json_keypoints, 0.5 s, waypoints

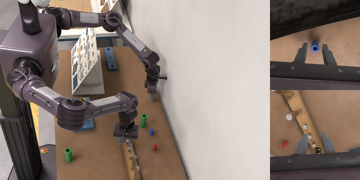R 500 -213 152, 0 0 -100, -100 0 0, 34. L 627 234 35, 12 -1 -99, -5 -100 0, 36. Base. Camera 515 -1118 1401, 0 71 -70, 99 8 8
{"right": {"points": [500.3, -212.8, 271.7, 527.3, -212.6, 151.6, 473.2, -212.6, 151.7]}, "left": {"points": [612.8, 235.1, 153.6, 626.1, 206.3, 34.5, 628.9, 262.3, 34.5]}, "base": [0.0, 0.0, 0.000]}

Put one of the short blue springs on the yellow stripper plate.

{"right": {"points": [500.4, -212.5, 271.7, 527.3, -212.3, 151.6, 473.2, -212.3, 151.7]}, "left": {"points": [613.4, 234.8, 156.3, 627.2, 223.9, 37.2, 628.3, 244.0, 37.2]}}
